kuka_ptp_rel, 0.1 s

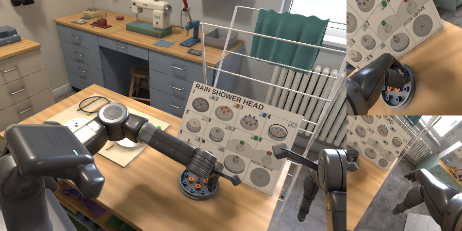R joints 109 49 -58 88 -101 96 -157, 557 -277 255, 0 0 -100, 97 24 0, 96, tips 15 -12 123, 21 106 124, 4 106 125, -13 107 122, -28 104 102. L joints 108 11 -100 86 63 -85 95, 581 -6 25, -1 0 -100, -96 -28 0, 3, tips 15 -33 125, 16 -59 127, 7 -44 69, -10 -41 62, -21 -40 56. Torso joints 193. Base. Camera 61 -323 748, 57 58 -58, 73 -68 3

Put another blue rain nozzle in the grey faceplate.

L: GRIP(4.6)
L: SET_thumb({thumb_x 0.0, thumb_y 1.1, thumb_z 0.0})
L: SET_index({index_x 0.1, index_y -1.2, index_z 0.1})
